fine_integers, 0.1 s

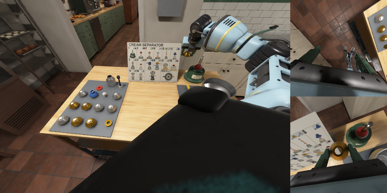R 465 -708 1080, 30 -40 -87, -79 -61 0, 58. L 473 410 1160, 0 0 -100, 0 -100 0, 110. Base. Head -40 48. Camera 137 -51 1380, 51 -43 -74, -64 -77 0
46523,-70807,108012,25418,-12496,6722,5796,47252,41040,116029,-31413,1,8,11000,0,0,0,-6982,8361

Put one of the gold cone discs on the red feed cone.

44058,-76875,109607,24637,-13416,6554,5308,47264,41049,116036,-31408,1,10,11000,7,-4,0,-6980,8361
